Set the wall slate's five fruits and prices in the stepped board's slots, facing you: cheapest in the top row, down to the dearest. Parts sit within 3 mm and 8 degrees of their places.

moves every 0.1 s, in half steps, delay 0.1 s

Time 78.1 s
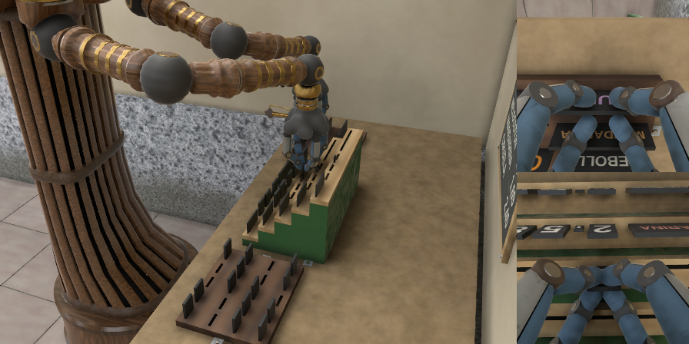C531 R531683570501600501592499538007t500486677i512498676m499513677r487501677e449593507 L547705689506600497460505592024t500521679i523500679m500477679r478500679e476606616

Rt500498500i502501500m500501500r499499500 L499504502t500495500i495500500m500505500r505500500
R499498502t500498499i502501499m501502499r498499499 L499502502t500496500i495500500m500505500r505500500
Rt500497500i503501500m501503500 Lt500499499i499500499m500501499r502500499
Rt500494500i508502501m501507500r493498500 L499500502t500491495i486500492m500514492r515500492
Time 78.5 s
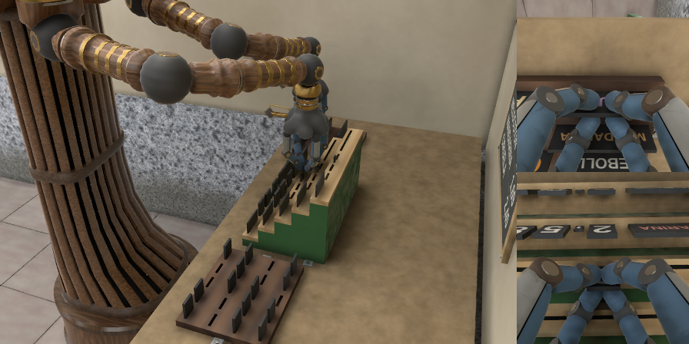C531 R531683570501600501592499538012t500483677i514497676m498515677r485502677e449592508 L548706689506600497460505592014t500516679i517500679m500483679r483500679e476606617

Rt500492501i510503502m502509501r491498501 Lt500483489i475500484m500525484r526500483
R497490503t500495501i507502502m501506502r493499502 Lt500480487i472500481m501528481r529500480
R497478503 L499496502i476498483r527502480
R497466500t500500501i501500501m500501501e502482501 L499488502i478497485m503524484r526503482e503504503
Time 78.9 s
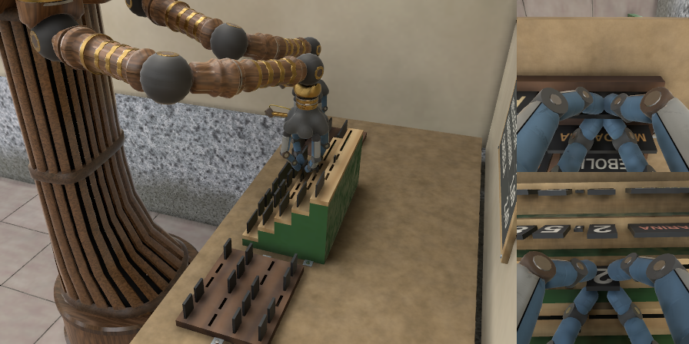C531 R531681570501600501592499538027t500476678i523500678m500523678r477500678e448592507 L548706689506600497460505592006t500513677i511502675m498487676r487498677e476606617

R495460496e498476499 L499476502e501492498
R488464484 L497460500m503525483r526504482e501482498
R474476466 L499442502e501472498
R458492445 L497432492e494462489
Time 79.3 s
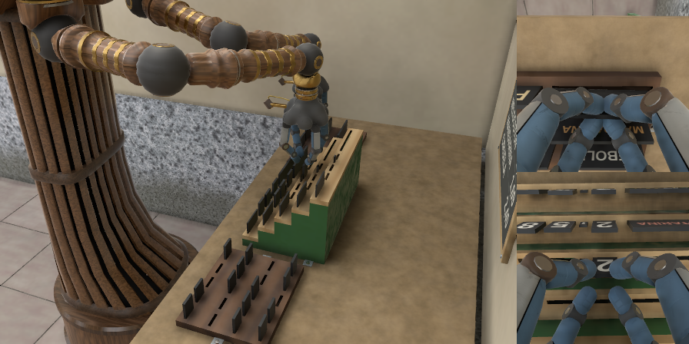C531 R529674568501600501592499538027t500476679i524500679m500523679r476500679e445586504 L548700689506600497460505592006t500513676i511502675m498487676r487498677e476602615

R447500427 L495430475t500482488i478495485r526505481e483458480
R441504419 L494432449500502500500e468464472
R439504418 L495440424e457470465
R439510418 L494454407r526506481e446474458
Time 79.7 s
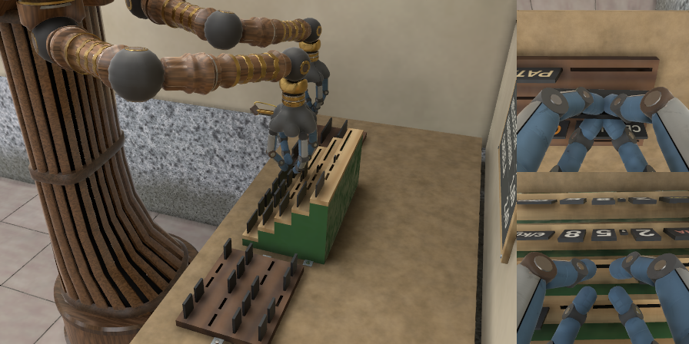C531 R518674552501600501592499538027t500476679i524500679m500523679r476500679e430585491 L547685681507600497461505592006t500513676i511502675m498487676r487498677e468593609

R438516416 L492466400e442482460
R439512418 L493468398e444482464
R439514420 L492476397500500503500i478494485m504525483r527507481e445486468
R441514419499498502500e428508467 L492480397e451492473
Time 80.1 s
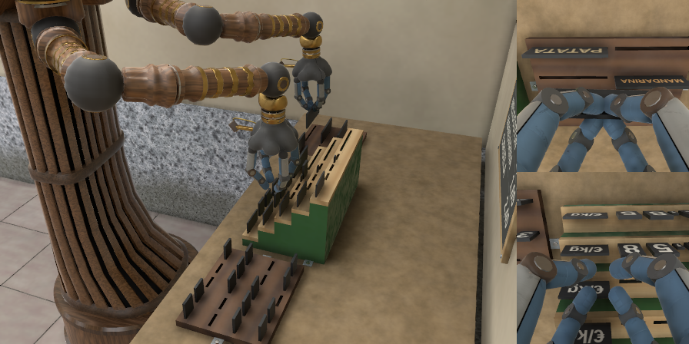C531 R504677533501600501592499538027t500476679i524500679m500523679r476500679e412586482 L545677658506600498461504592006t500513676i511502675m498487676r487498677e455589600

R441516419e427506471 L493484396e451498473
R441516419e427504474 L493486396500500500500i479493486r527508481e459498480
R438520422e428508476 L493490396500500503500e459500483
R441518419e429506481 L494490394e467496487
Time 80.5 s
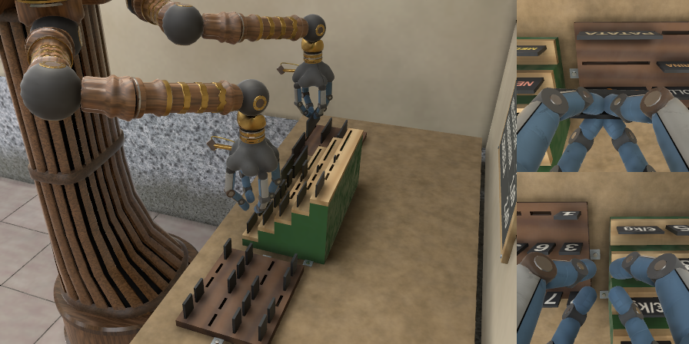C531 R491682515501600501592499539027t500476679i524500679m500523679r476500679e394587475 L543674635505600499461503592006t500513676i512502675m499487676r487498677e444588595

R441520419 L493494396t499481488r527509481e472500489
R441522419 L492498394e472506489
R441524419 L492500397500500500500e478508492
R442526420497500500500 L494504407t499482488i479492486m504524484r526510481
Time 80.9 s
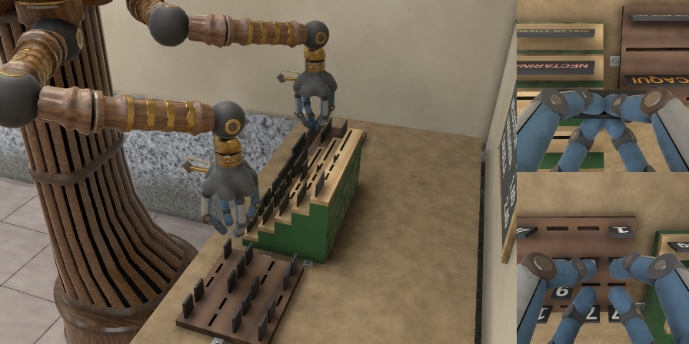C531 R478687497501600501592499539027t500476679i524500679m500523679r476500679e378589472 L542673611504600499461502592006t500513677i512502675m499487676r487499677e437588593

R442532423 L494510425
R446534429e449520495 L497514449t499482488i480491487m505523484r526511481
R449538434e457520500 L497518473497500500500
R460540449e473524500 L498516493
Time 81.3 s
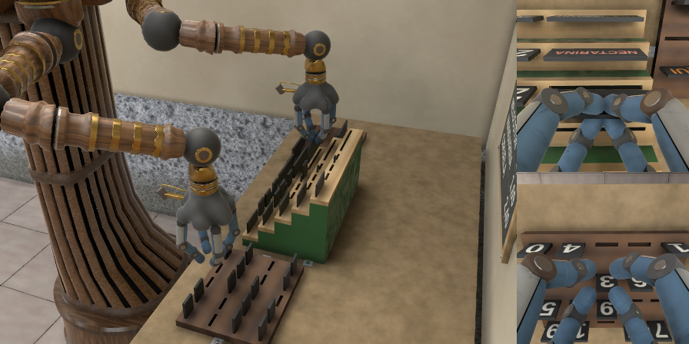C531 R466694480500600500592500539027t500476679i524500679m500523679r476500679e365593472 L541676596504600500461502592006t500513677i512502676m499487676r487499677e435591592

R477542472e492526501
R491538489 Lt499482489i481491488m505523485r525512482
R497532500
R499518502 Lt499482488i481490487
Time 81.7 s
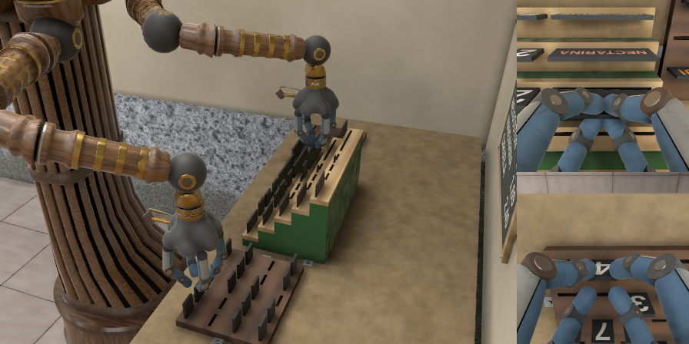C531 R461704474500600500592500539027t500476679i524500679m500523679r476500679e363597472 L541678595504600499461502592006t500513677i512502676m499487676r487499677e435591592

Lt499483489i481490488r525513482
Lt499483489i482490489m506521486r524513483
Lt499484489i483490489
hold
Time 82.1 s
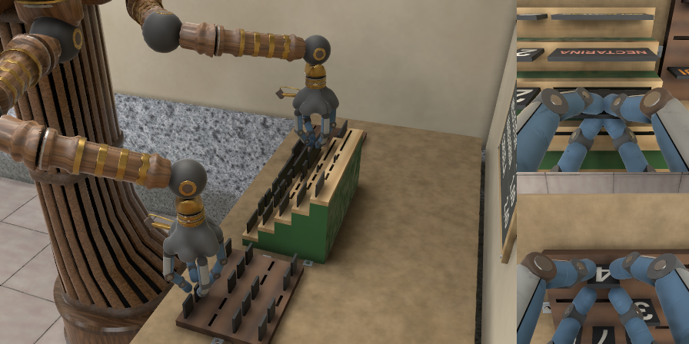C531 R461705474500600500592500539027t500476679i524500679m500523679r476500679e363598472 L541678595504600499461502592006t500513677i512501676m499487676r487499677e435591592

Lt499484489i484489489m506520487r523514483
Lt499484489
R500498503 Lt499483489i483489489m506521487r524514483
Lt499482488i482489488m506522485r525514481
R499496504 Lt499482488
Lt499482488r525515481
Lt499482488
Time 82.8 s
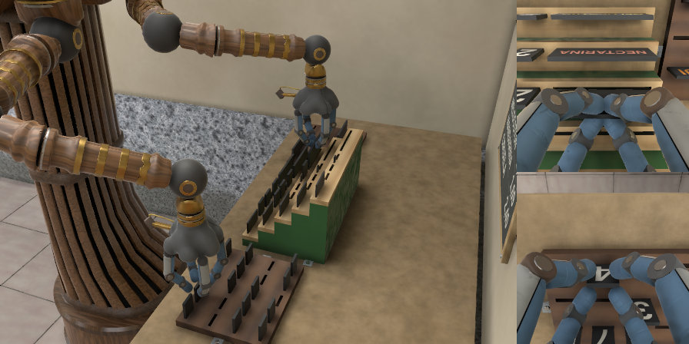C531 R462705474500600500592500539027t500476679i524500679m500523679r476500679e363598472 L541678595504600499461502592006t500513677i512501676m499487676r487499677e435591592

R499498502 Lt498482488i482488488m507522485
L500500503t498482488
L499504504497500500500t498482488
L499508504t498482488
L499508504t498482488
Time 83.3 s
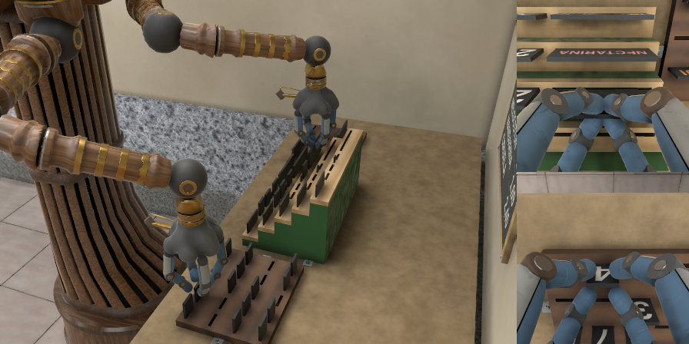C531 R462705474500600500592500539027t500476679i524500679m500523679r476500679e363598472 L541679596504600498461503592006t500513677i512501676m499487676r487499677e435591592

L499510502t498482488
L499510502t498482488i482487488
L497510503t498482488
L497508503t498482488
